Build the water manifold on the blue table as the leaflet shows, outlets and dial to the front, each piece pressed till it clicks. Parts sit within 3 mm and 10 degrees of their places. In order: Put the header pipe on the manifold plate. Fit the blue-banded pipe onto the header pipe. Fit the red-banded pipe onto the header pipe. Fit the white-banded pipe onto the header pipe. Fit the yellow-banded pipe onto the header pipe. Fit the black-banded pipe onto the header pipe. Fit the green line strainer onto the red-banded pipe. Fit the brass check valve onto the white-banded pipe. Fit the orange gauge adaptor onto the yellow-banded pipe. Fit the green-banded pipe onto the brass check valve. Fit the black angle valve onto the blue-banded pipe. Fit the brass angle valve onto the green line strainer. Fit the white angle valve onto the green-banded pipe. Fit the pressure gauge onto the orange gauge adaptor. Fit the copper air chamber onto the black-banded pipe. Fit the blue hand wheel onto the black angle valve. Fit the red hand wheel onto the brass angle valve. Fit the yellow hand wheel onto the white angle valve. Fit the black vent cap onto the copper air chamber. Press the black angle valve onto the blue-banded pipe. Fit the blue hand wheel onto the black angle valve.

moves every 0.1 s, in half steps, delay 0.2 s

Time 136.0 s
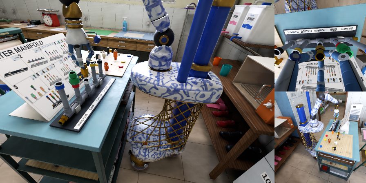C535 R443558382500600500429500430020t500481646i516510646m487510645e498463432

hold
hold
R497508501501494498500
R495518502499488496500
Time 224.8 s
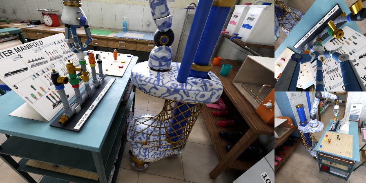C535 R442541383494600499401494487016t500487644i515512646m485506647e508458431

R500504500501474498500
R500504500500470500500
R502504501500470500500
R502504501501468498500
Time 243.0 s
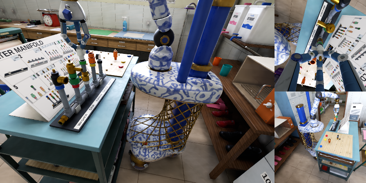C535 R442537383499600500404500529016t500485646i512510646m485507647e508458429

R500488500
R500492500
Ri484489490m521488487
hold
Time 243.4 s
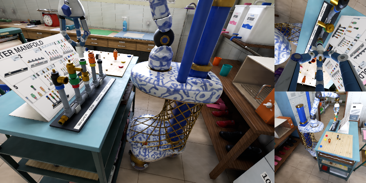C535 R443534383499600500404500529016t500484646i512510646m485507647e508458429

hold
R503504499505496504500
R506510496509492510500
R506514496508492507500i485488490m521488487
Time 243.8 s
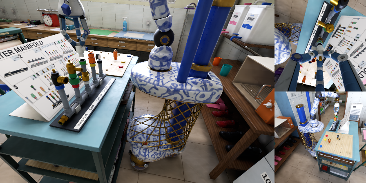C535 R443534383500600500404500529016t500484646i513510646m485507647e509458429

R503516497505494504500
R500516500
R500516500
R499512502
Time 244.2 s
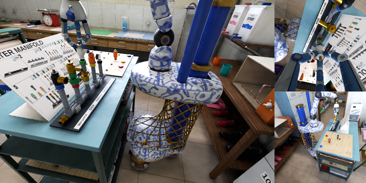C535 R443537382495600505403494524016t500484646i513509646m485507647e509457427

R499508502
R500504500
R500502500
Rt499514493m521489487
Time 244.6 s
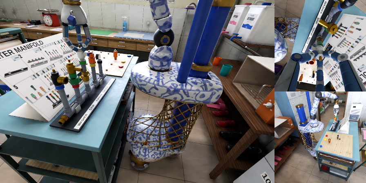C535 R443540382495600505403493523016t500484646i513509646m485507647e509458427

hold
Rt499511495i488491493m516491491
Rt500504499i495498498m505496498
Rt500499500i499501500m499499500
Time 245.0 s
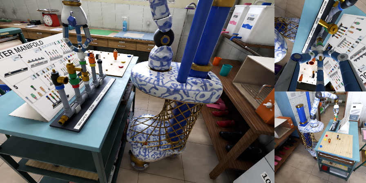C535 R443540382495600505403493523016t500484646i514508646m486508647e509458427

Rt500499500i500501500m498500500
Rt500498499i500501499m498500499
Rt500498499i501502499m497500499
Rt500494500i504503500m493503500
Rt500493500i507504500m493504500
Ri505502500m495503500
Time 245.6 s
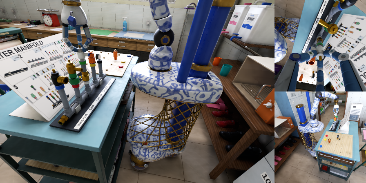C535 R443540382495600505403493523021t500481646i516510646m483509647e509458427

Rt500497500i503501500m498502500
Rm500501500
R500500500496500499500i501500501
R499500502495500496500
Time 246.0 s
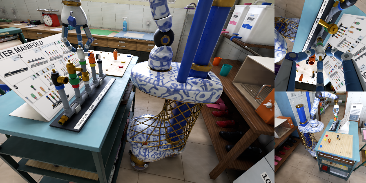C535 R443540382494600505403493523035t500474646i521513646m477512647e509458427

R499500502494500493500e490504511
R497502501494500493500
hold
hold
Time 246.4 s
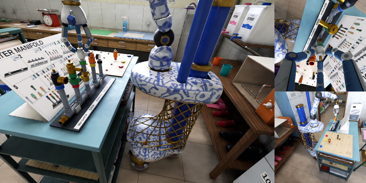C535 R443540382497600502403497524036t500474646i522513647m477513647e508458429

hold
Rt500504501i495497500m505497500
hold
Rt500505500i495497500
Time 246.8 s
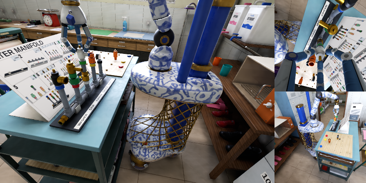C535 R443540382499600501403499523036t500474646i522513647m477513647e507458429

Rt500506500i495497500m505497500
Rt500506500i495497500m505497500
Rt500505500i495497500m505497500
Rt500502499i498499499m501499499
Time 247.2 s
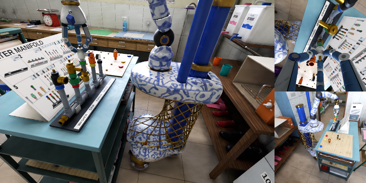C535 R443540382499600501403498523024t500480647i517510647m483510647e507458429

Rt500507496i492495495m508496495
Rt500508496i491494495m509495495
Rt500508497i490494495m509495496
Rt500509497i490494495m510494496
Rt500510496i488493494m511494495
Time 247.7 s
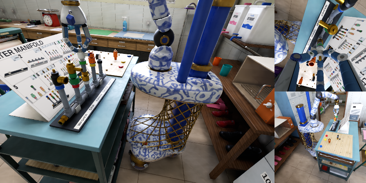C535 R443540382499600501403498523017t500483647i514509647m486508647e507458429

Ri487492494m512493494
Rt500511495i486491493m513492493
Rt500512495i485491492m514492493
Rt500513494i484490491m515491492
Rt500514494i483490490m516491491
Rt500514493i482489489m517490490
Rt500515493i481488488m519489489
hold
Rt500517491i479487486m521488487
R502500501500506500500
R502500501500516500500t500518491i477486485m522487486
R500502500500518500500t500519491i476486484m523486485
R500506500500516500500t500519490i474486483m524485484
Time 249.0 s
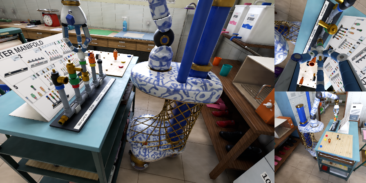C535 R443540382498600501404498527017t500484647i514508647m486509647e507458429

R500510500501510498500t500520489i473486482m524484483
R500514500t500520489i471486480m524482482
R500518500t500520489i470485479m525481481
R502522501t500521489i469485478m526481480
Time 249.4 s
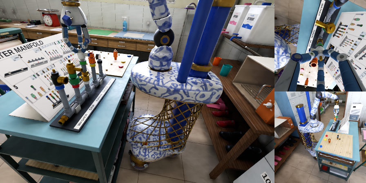C535 R443541382498600501407498536016t500485646i515508647m487510647e507458429

Rt500522487i470483478m528482479
R500522500t500522487i469482477m528481478
Rt500523487i468482476m529480477
Rt500523487i467481475m530480476
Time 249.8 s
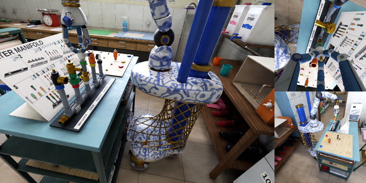C535 R443541382498600501407498536016t500486645i515509647m487511647e507458429

Rt500523486i466480474m531479475
R502520501t500524486i465480473m531479474
R504520499t500525485i465479471m532478473
R504522499t500525484i464479470m533478471
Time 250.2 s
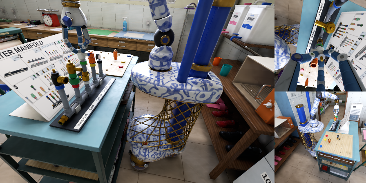C535 R443541382498600501407498536016t500487645i515509648m487511647e507458429

R504524499t500526484i463479469m534477471
R504526501i462478468m534477470
Rt500527483i462478467m535476469
R502528501t500527482i461477465m535475467
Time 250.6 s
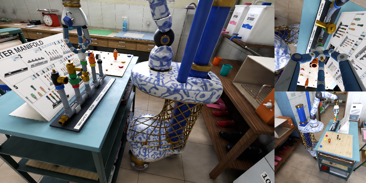C535 R444541382498600501407498536016t500487644i516509648m487511647e507458429

Rt500528481i460477464m536475466
Ri460476463m537475465
Rt500529480i459476462m537474464
Rt500530480i458476461m538474463
Rt500530479i458475459m539474461
R500528500
R498528499t500531478i457475457m540473459
R498530499t500532477i456474456m540473458
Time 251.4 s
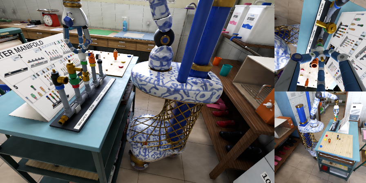C535 R444542382498600501407497536016t500487644i516510648m487512647e508458429

R500532500i456474455m541472457
R500534500t500533476i455474454m541472456
R500536500t500533475i455473452m542472454
Rt500534475i454473451m542471453
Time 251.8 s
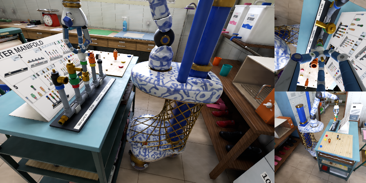C535 R443542382498600501407498536016t500488644i516510648m487512647e507458428

Rt500534474i454473450m543471452
Rt500534473i454472448m543471450
hold
hold
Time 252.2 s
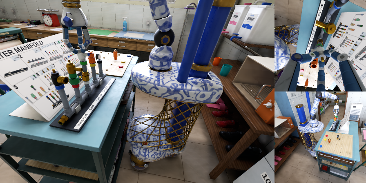C535 R443542382498600501407498536016t500488644i516510648m487512647e507458428

hold
R502534501501500498500
hold
hold
